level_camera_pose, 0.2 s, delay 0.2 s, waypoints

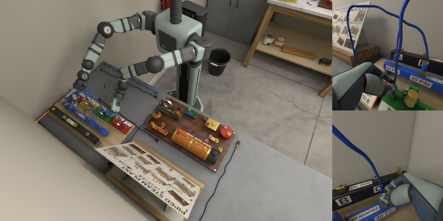R -597 872 561, 13 65 -75, -99 0 -17, 0, tips 15 32 104, 15 48 106, 6 37 55, -8 35 49. L -402 912 538, -75 62 -23, -30 -1 95, 0, tips 14 -29 105, 14 -44 106, 5 -37 59, -9 -34 52. Base. Camera 994, -4 86 52, 100 5 0
R351718390513565425401500483000t500500500i500500500m500500500r500500500 L400728384425562477470499595000t500500500i500500500m500500500r500500500 B500500500

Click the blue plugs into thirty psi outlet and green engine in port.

R351719390513565425401500483017t498488500i498511499m500500507r500499506 L399728384425562477469499595014t499508499i499487499m500500502r500501503
